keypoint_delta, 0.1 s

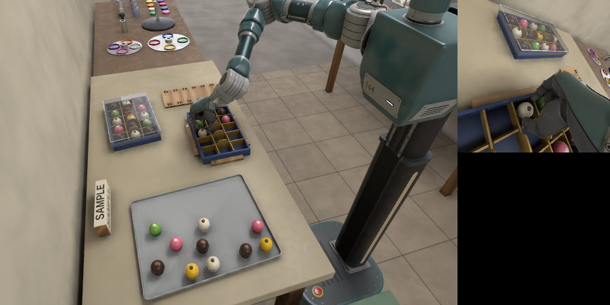R -88 661 835, -3 100 1, -88 -3 47, 20, tips 15 23 124, 15 72 126, 6 43 72, -10 42 63, -21 39 58. Base. Camera 1559, 0 68 73, 100 0 0

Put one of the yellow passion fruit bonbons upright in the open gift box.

R508473483505499500495499500t500499500i500500500m500500502r500499502l500500500 B500500500
